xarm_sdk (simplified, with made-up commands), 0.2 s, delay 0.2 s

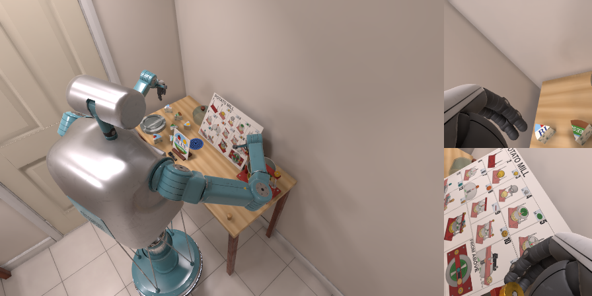R 547 -268 211, 2 1 -100, 92 40 3, 18, tips 11 31 123, 26 62 124, 6 65 125. L 616 370 271, 0 3 -100, -90 -44 -1, 41, tips 15 -19 125, 24 -75 125, 7 -75 126. Base. Camera -264 -586 1211, 57 34 -75, 52 -86 0
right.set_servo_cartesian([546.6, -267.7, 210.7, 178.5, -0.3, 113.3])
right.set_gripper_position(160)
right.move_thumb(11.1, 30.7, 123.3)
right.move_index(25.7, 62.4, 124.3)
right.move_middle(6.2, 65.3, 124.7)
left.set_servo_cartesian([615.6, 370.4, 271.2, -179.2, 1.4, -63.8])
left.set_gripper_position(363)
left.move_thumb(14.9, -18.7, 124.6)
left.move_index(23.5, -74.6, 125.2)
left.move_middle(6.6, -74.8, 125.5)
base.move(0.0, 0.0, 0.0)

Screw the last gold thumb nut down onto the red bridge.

right.set_servo_cartesian([547.1, -268.3, 210.8, 178.5, -0.2, 112.8])
right.set_gripper_position(168)
right.move_thumb(12.1, 29.3, 123.5)
right.move_index(25.8, 63.8, 124.6)
right.move_middle(6.2, 66.5, 124.8)
left.set_servo_cartesian([615.6, 370.6, 271.6, -179.1, 1.4, -63.8])
left.set_gripper_position(362)
left.move_thumb(14.8, -18.9, 124.6)
left.move_index(23.5, -74.3, 125.1)
left.move_middle(6.5, -74.7, 125.6)
